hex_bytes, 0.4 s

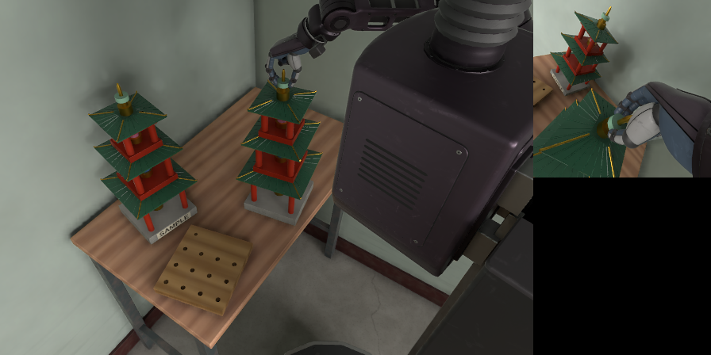R 34 516 764, -2 100 1, -91 -2 42, 21, tips 13 21 104, 20 54 105, 5 55 105, -8 36 47, -18 35 43. Base. Camera 1703, 0 74 68, 100 0 0

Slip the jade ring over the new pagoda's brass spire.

8008008008008008007EF80470B8118078B78008068F38098028068127FC80080D800800800
